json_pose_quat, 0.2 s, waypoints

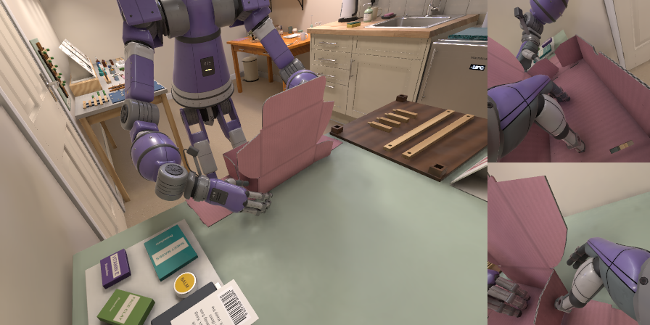R 549 -89 826, -30 80 -52, 95 30 -8, 68, tips 14 6 124, 21 89 126, 4 89 125, -13 90 122. L 443 68 797, 1 -1 -100, -23 97 -1, 85, tips 14 1 126, 20 -95 127, 4 -103 125, -12 -101 121. Base. Camera 1016 -284 1261, -78 29 -56, 43 89 -14
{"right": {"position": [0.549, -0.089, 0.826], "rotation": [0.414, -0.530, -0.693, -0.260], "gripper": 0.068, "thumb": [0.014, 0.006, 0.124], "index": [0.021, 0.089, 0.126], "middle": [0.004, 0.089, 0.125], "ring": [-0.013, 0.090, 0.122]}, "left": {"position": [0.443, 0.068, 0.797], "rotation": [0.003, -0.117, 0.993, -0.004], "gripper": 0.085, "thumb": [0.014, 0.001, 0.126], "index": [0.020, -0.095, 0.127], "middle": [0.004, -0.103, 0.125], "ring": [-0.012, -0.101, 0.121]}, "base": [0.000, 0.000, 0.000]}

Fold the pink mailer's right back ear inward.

{"right": {"position": [0.537, -0.058, 0.824], "rotation": [0.441, -0.511, -0.692, -0.255], "gripper": 0.071, "thumb": [0.016, 0.003, 0.124]}, "left": {"position": [0.442, 0.069, 0.791], "rotation": [-0.001, -0.117, 0.993, -0.002], "gripper": 0.069, "thumb": [0.015, -0.004, 0.127], "index": [0.020, -0.095, 0.128], "middle": [0.004, -0.101, 0.125]}, "base": [0.000, 0.000, -0.001]}
